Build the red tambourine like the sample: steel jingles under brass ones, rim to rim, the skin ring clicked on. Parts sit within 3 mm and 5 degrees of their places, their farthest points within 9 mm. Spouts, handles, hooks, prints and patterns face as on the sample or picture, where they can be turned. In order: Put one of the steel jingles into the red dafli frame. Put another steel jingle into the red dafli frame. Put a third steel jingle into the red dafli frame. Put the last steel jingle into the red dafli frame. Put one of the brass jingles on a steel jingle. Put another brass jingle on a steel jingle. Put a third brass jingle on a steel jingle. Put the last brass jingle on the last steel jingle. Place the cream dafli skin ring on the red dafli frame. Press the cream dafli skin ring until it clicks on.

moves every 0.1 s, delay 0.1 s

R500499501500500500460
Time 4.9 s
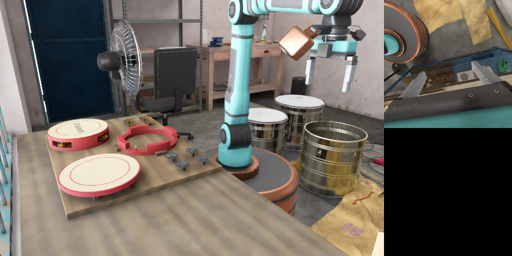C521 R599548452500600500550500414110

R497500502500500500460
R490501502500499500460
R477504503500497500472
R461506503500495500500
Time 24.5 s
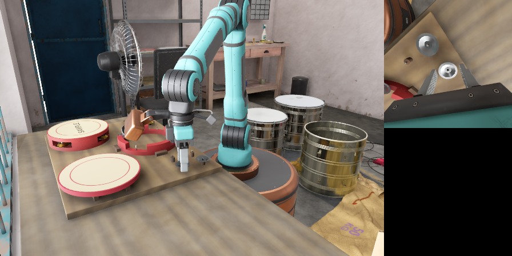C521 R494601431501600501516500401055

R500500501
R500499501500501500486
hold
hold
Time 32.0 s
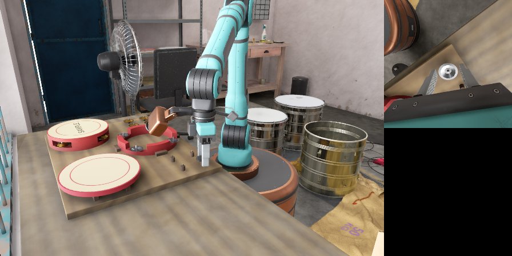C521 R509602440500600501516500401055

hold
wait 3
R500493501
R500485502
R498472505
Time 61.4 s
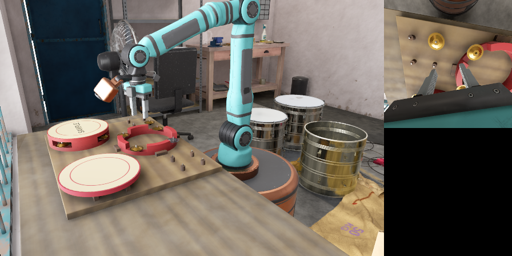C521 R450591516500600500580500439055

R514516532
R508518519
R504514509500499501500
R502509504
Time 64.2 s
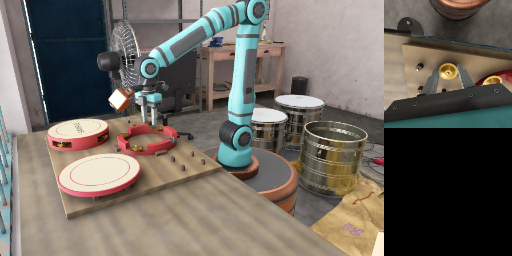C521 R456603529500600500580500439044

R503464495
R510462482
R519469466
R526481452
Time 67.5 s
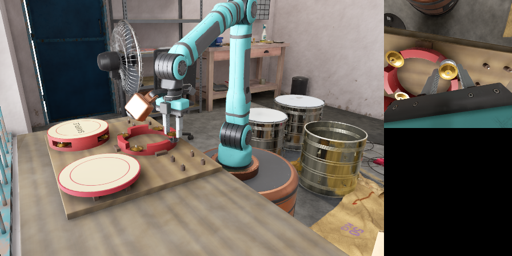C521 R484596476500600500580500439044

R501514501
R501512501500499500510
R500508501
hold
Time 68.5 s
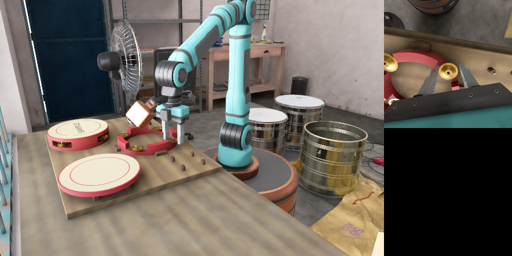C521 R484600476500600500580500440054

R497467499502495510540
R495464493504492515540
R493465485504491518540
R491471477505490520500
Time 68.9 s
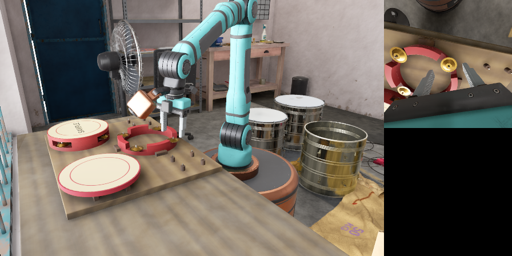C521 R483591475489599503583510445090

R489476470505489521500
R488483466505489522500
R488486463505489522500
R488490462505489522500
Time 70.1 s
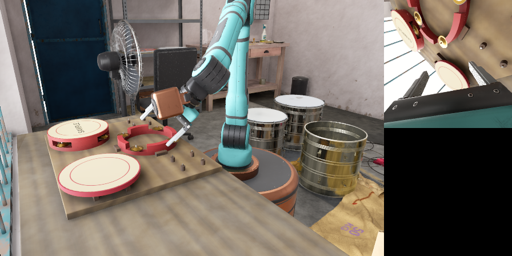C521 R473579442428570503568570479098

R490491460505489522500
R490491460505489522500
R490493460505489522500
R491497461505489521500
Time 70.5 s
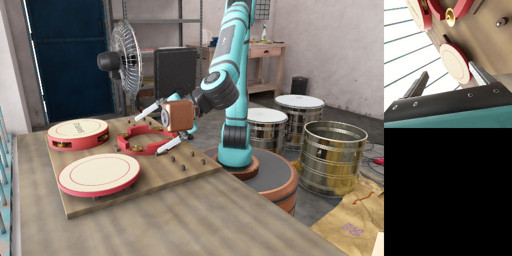C521 R469577429414551497551585491098

R492502464505489520500
R494507472504491518500
R496510482503493514500
R499509492502495509500
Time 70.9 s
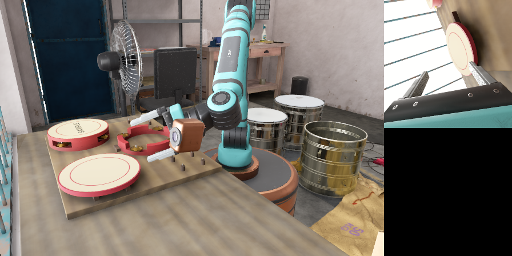C521 R466577417406532489532595501098

R500505498
hold
R500501501
R500500501
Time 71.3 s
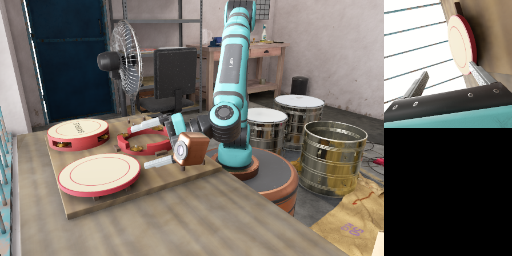C521 R466579414404524485524597504098

hold
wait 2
R500504501
R500511501
R498519501499501500500
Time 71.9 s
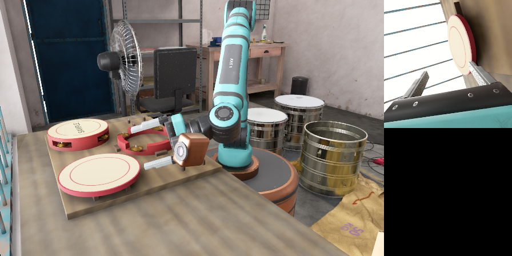C521 R466580414404524485524597504098

R495523501
R489518500
R483512499500500500500
R482505499
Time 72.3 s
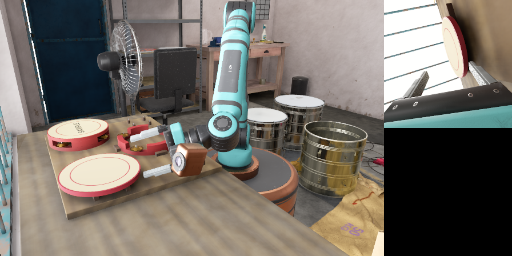C521 R464587414404524485524597503098

R484501499
hold
hold
hold
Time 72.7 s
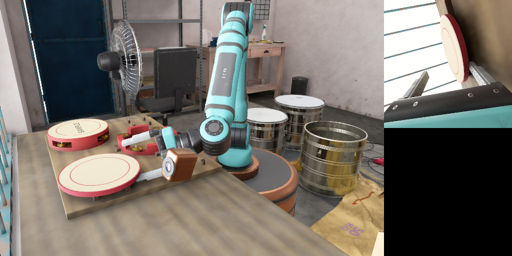C521 R459589413404524485524597504098

R500499501500500500470
hold
hold
hold
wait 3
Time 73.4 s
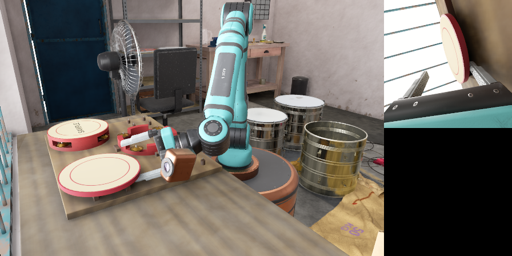C521 R459589413404524485524597504092

hold
R500498501500500500470
hold
hold
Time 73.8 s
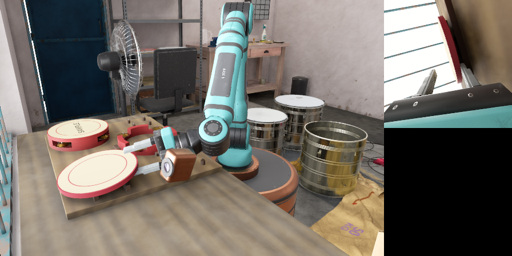C521 R459589413404524485524597504038

hold
R500498502499500500469
hold
hold
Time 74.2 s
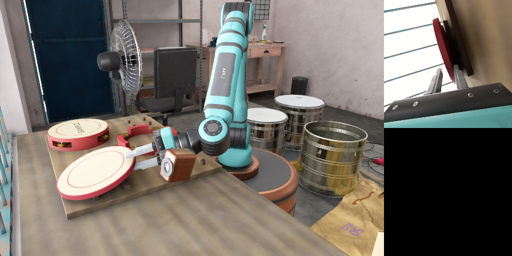C521 R459589413404524485524597504013

R501498501
R501498501500500500500
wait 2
R500494501
R500489502
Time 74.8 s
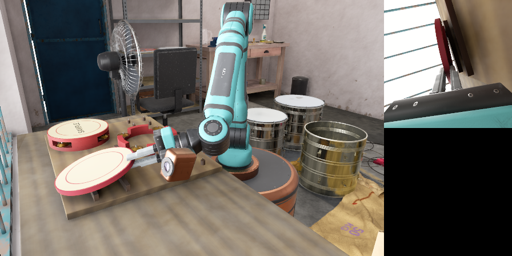C521 R459589413404524485524597504012

R501479504
R503471509
R508471522500503501500
R513476536500506501500
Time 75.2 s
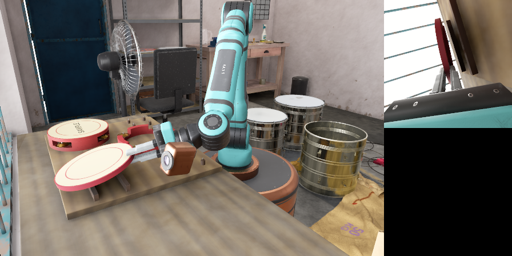C521 R459584414404525485525597503012

R519485552500510502500
R522491562500512502500
R524495569500513502500
R525496571500514501500
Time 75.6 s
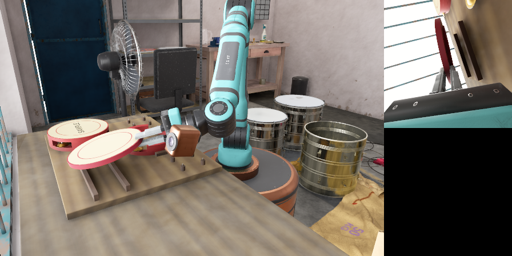C521 R465578430403523495523597501012

R525497572500514501500
R525497571500514501500
R524498567500514501500
R522498561500512501500
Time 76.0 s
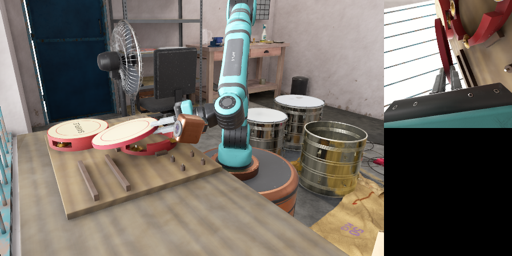C521 R472578450403523508523597498012

R519501552500511501500
R516503543500509501500
R511506530500507500500
R507508520500505500500
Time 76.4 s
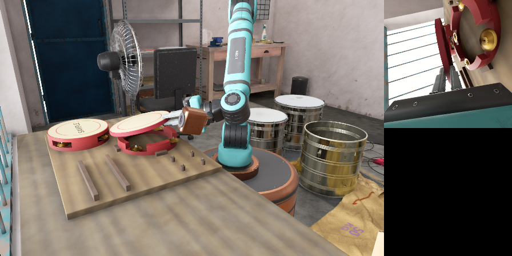C521 R478578468405522520522597495012

R504507511
hold
R501502502
hold
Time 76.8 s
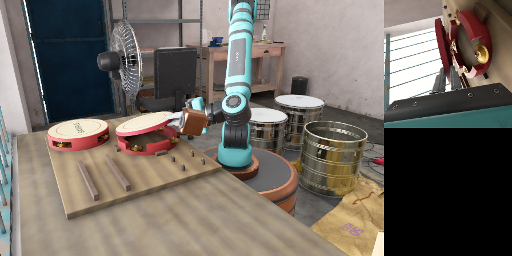C521 R480581472405523524522597494012

hold
hold
hold
R501501502501501501500
R501503503501502502500
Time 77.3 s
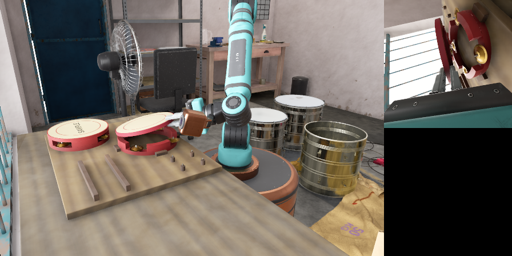C521 R480581472406523524522597494012

R501506502
R500506502501502501500
R500506502
R500505502500501500510
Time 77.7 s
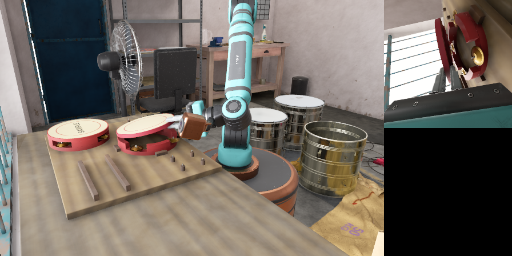C521 R480583472406521526521598495012

R500503501
hold
hold
R500499501500500500524
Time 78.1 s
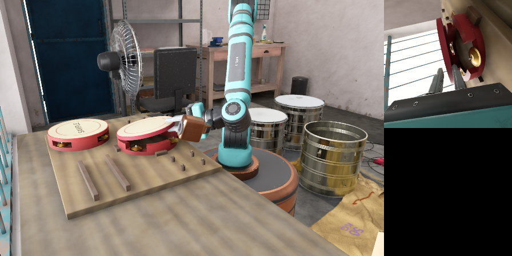C521 R480584472406521526521598495022

R500498501501500502500
R500496501501500504530
R499495502501500506500
R499495502501500507530
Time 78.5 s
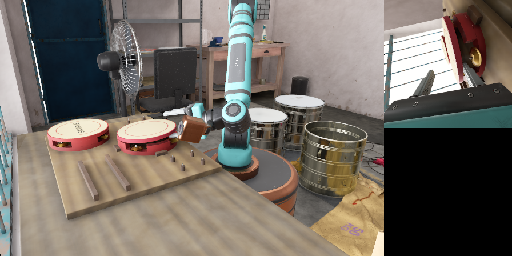C521 R479584472405519526519598495073

R499495502501500506500
R500495502502500506516
hold
R501498502501500504500
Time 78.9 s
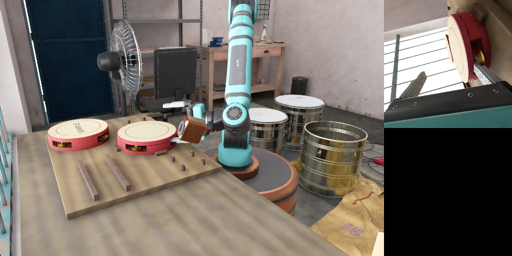C521 R479583472404512527511599497110

hold
hold
hold
R506499499
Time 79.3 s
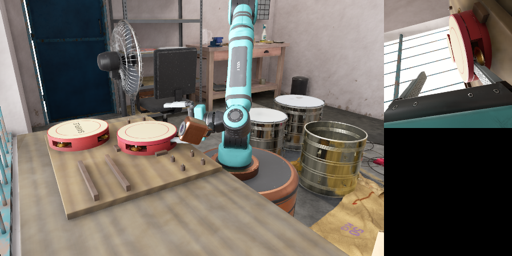C521 R480582472404510527509600497110

R512498498
R518494496500500497500
R520489496498500493500
R514483498496500487500
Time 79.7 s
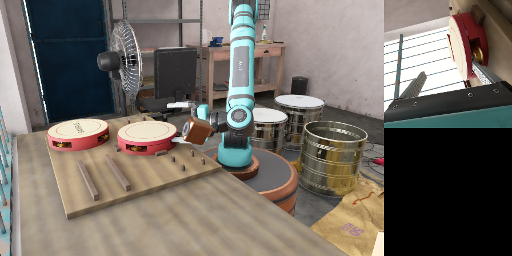C521 R483582471404511527510599497110

R506479500494501482500
R494479504493501478500
R486482507492501476500
R481488509492500476500
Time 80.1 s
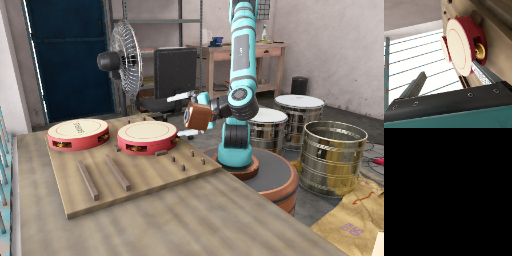C521 R484576472410534526532594491110

R478493511492501476500
R476498511492501476500
R475500511492501476500
R475502512492500476500
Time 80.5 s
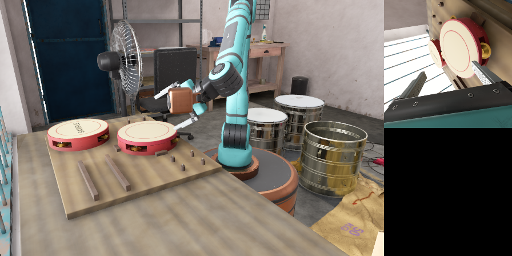C521 R476575475422559524556581483110

R476502512492500476500
R476503512492501476500
R477503511492501476500
R477505511492501476500
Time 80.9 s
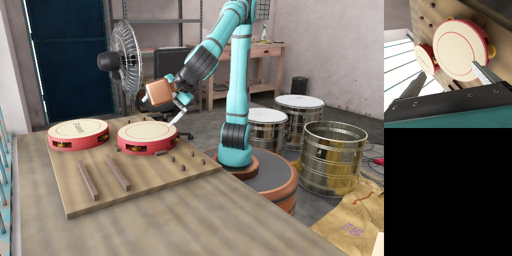C521 R468576478441579518575562476110

R477505511492501476500
R478509511492501476500
R480513509492501476500
R487520507492501476500
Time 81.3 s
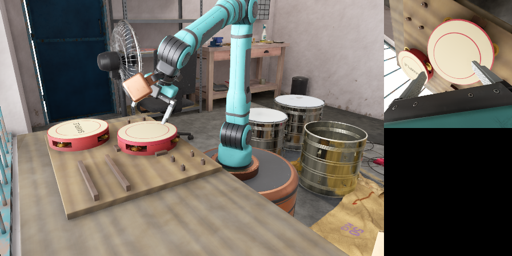C521 R462578481462591513587540471110

R494524504492501476500
R500527502492501477500
R504528501493501478500
R504524500495501483500
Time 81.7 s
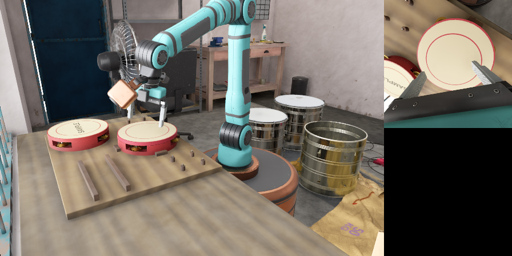C521 R460588482490599504594511468110

R504518500497500489500
R502514500498500495500
R502512501
R501511501
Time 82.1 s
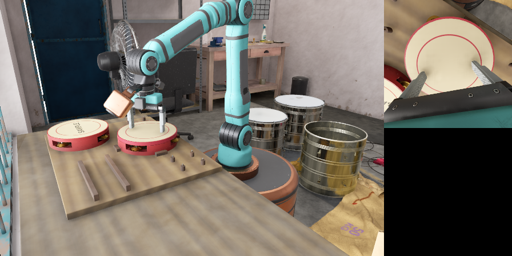C521 R461593482500600501595500468110

R500513501
R500516501
R500519501
R500520501
hold
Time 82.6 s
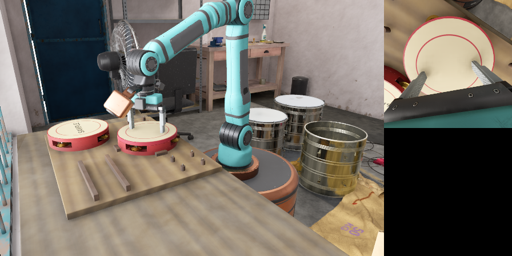C521 R461593482500600500595500468110

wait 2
R501513501
R501505501
R501489501
R501471501
R501451500
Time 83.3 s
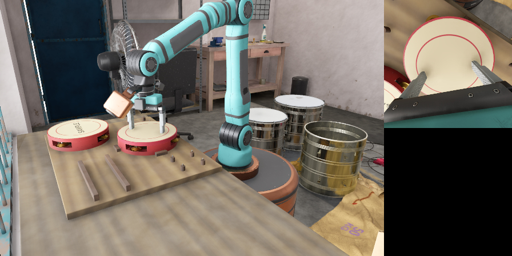C521 R460593482500600501595500468110

R501439501
R501443501
R501453501
R501465501
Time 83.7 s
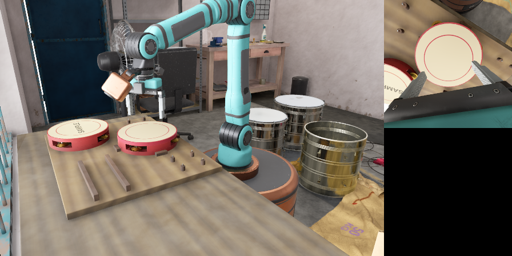C521 R461576482500600501595501468110

R501476501
R500486501
hold
hold
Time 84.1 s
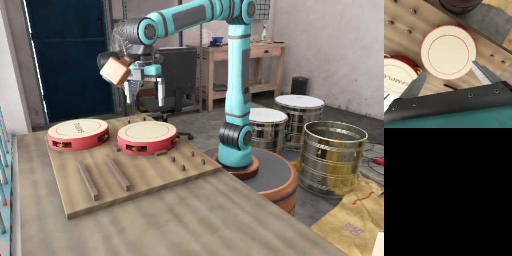C521 R461568482499600501595501468110

hold
hold
hold
hold
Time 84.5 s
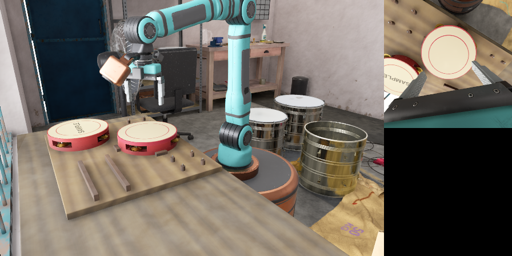C521 R460568482500600501595501468110

hold
hold
hold
hold
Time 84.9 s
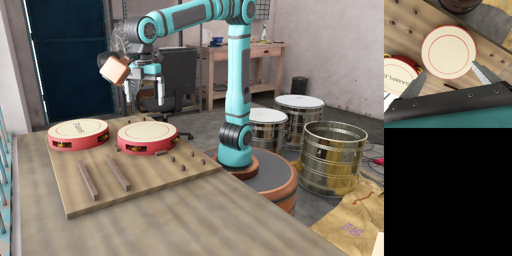C521 R460568482500600501595501468110

done
